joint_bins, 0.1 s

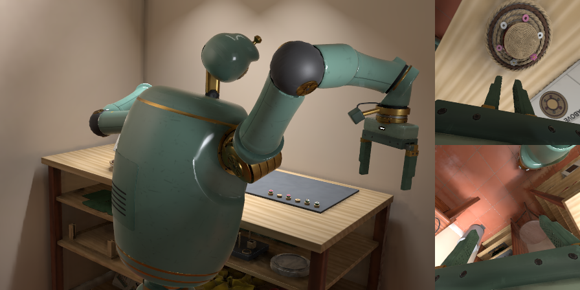R joints 38 136 -15 122 163 -98 42, 324 -422 278, 0 0 -100, 0 100 0, 110. L joints 126 123 -93 91 127 -133 -23, 184 699 102, 0 0 -100, 62 79 0, 21. Torso joints 220. Base. Camera -490 -1164 565, 46 86 -22, 88 -47 5

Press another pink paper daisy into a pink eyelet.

129 129 129 127 130 127 128 255 121 127 130 144 133 133 143 53 126 128 128 128
